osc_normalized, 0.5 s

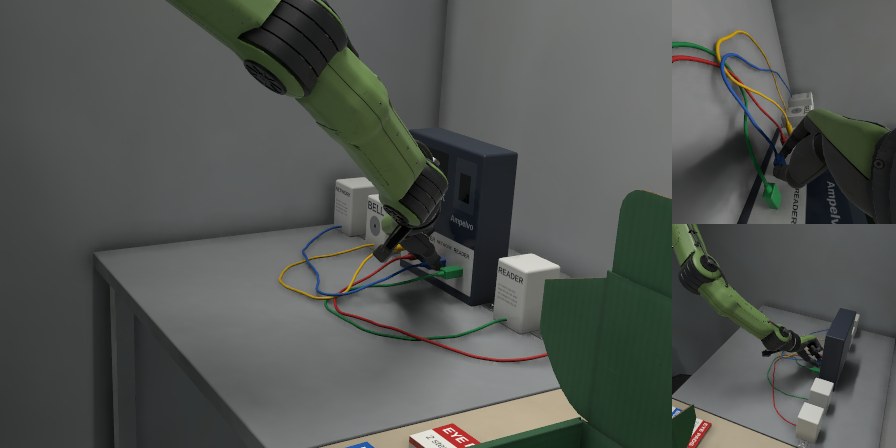R 317 -652 51, 38 -57 -73, 87 48 8, 3, tips 16 34 124, 17 59 125, 7 45 63, -10 43 56. Base. Camera -959 -454 484, 96 -5 -29, -3 -100 4

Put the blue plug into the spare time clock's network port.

[-0.011, 0.023, -0.009, 0.020, 0.018, 0.023, 0.89, -0.023, -0.239, 0.113, -0.041, 0.236, 0.134, 0.000, 0.000, 0.000, 0.000, 0.000, 0.000, 0.000, 0.000, 0.000]
